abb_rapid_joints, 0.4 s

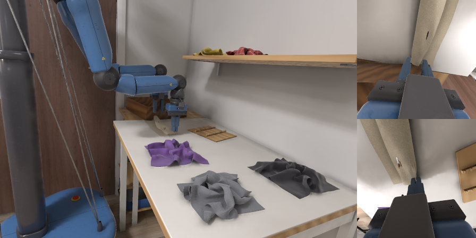R joints 3 9 86 0 -95 -85, 490 -237 32, 0 0 -100, 99 -14 0, 2. L joints -28 22 75 0 -96 -71, 514 -12 70, 0 0 -100, -99 15 0, 30. Torso joints 704. Base. Camera -46 -1047 336, 55 80 -25, 83 -54 8
T_ROB_R: MoveAbsJ [3.0,8.6,86.4,0.1,-95.2,-84.8], vmax, fine, tool0;
T_ROB_R: g_MoveTo 1.8;
T_ROB_L: MoveAbsJ [-27.7,21.9,74.6,-0.2,-96.3,-70.7], vmax, fine, tool0;
T_ROB_L: g_MoveTo 29.8;
Set_torso [703.6];
Set_base [0.0,0.0,0.0];

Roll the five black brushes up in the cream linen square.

T_ROB_R: g_MoveTo 0.3;
T_ROB_L: MoveAbsJ [-26.7,23.1,71.0,0.3,-94.7,-71.2], vmax, fine, tool0;
